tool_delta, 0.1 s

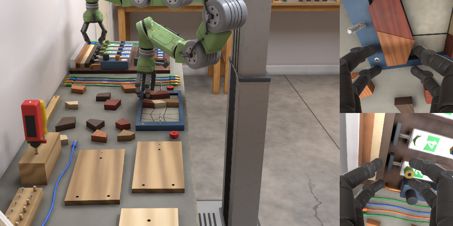R -363 550 2153, 0 100 0, 96 0 26, 38, tips 19 -27 147, 18 27 146, -18 27 146, -18 -27 146. L -98 642 1700, -6 100 3, -20 2 -98, 54, tips 19 33 147, 18 -37 147, -18 -32 147, -18 32 147. Base. Camera 679, 0 40 92, 100 0 0

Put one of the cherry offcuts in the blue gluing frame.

R500500500500500500501t500500500i500500500m500500500r500500500 L500499497500500500503t500500500i500497500m500499500r500501500 B500500500
